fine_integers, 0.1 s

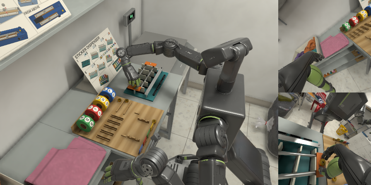R 508 -226 864, 1 1 -100, -84 54 0, 30, tips 15 24 124, 24 69 125, 6 69 125, -10 40 66, -22 39 59. L 312 440 1019, -1 0 -100, -100 0 1, 96, tips 15 12 123, 21 -106 124, 4 -106 125, -13 -107 122, -28 -104 102. Base. Camera 147 783 1792, 23 -70 -68, -95 -31 0
50794,-22587,86447,-14951,27501,124,2999,1532,2432,12415,2355,6911,12509,576,6950,12537,-1027,4020,6597,-2168,3912,5911,31159,43952,101904,22142,-22156,-98,9600,1505,1200,12308,2111,-10566,12423,397,-10619,12530,-1255,-10691,12154,-2816,-10437,10222,0,0,0

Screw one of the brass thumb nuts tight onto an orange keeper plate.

50860,-22650,86198,-19249,24883,-37,1533,1532,3124,12415,2355,6271,12508,673,6462,12536,-1030,4026,6579,-2122,3901,5857,31130,44007,101893,22135,-22147,-84,9600,1503,1196,12309,2112,-10564,12424,397,-10618,12530,-1257,-10691,12154,-2816,-10437,10222,8,-1,-1
